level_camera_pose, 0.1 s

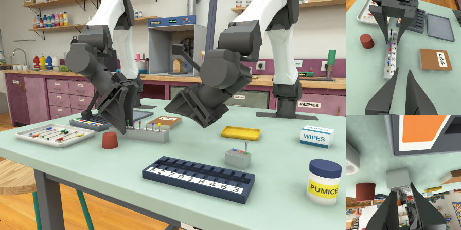R -126 182 629, 65 71 -27, 38 1 93, 30. L -6 121 609, -65 66 38, 49 -1 87, 21. Camera 205, 0 23 97, 100 1 0
R469545407565571473538501593030 L499530402435566538549499587021

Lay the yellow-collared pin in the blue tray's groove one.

R469545407566571475535501594020 L499531403
